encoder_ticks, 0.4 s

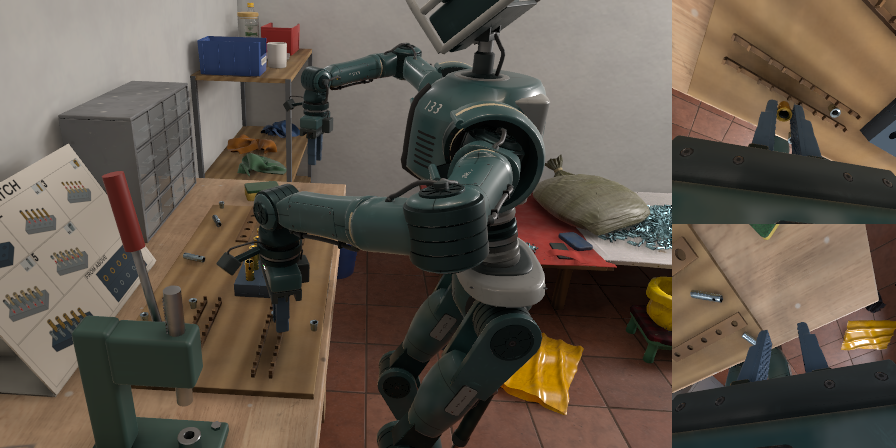R joints 121 75 -122 120 -84 85 57, 373 -339 133, 0 0 -100, -26 -97 0, 32. L joints 105 73 -118 121 -92 75 -114, 371 315 65, 1 -4 -100, 33 -94 4, 17. Torso joints 430. Base. Camera 252 1066 598, 4 -90 -42, -100 -5 3
3426,2905,663,3410,1089,3014,2698,32,3248,2882,706,3421,1003,2896,745,17,430,0,0,2048

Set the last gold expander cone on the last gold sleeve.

3426,2905,663,3410,1089,3013,2698,32,3231,2698,778,3322,1121,2804,772,0,430,0,0,2048
